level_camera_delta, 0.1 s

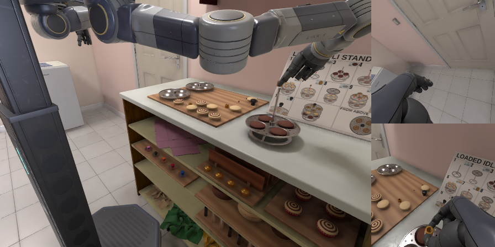R 309 149 610, -44 86 24, 48 0 88, 4, tips 17 33 124, 16 59 125, 7 45 63, -10 43 56, -22 41 51. L -578 63 1188, 0 100 0, -1 0 -100, 96, tips 15 12 123, 21 -106 124, 4 -106 125, -13 -107 122, -28 -104 102. Base. Camera 1230, 0 44 90, 100 1 0

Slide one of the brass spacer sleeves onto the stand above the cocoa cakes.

R500499500500500500496t500511497i502488496m500500500r500500500l501499501 L500500500500500500500 B500500500
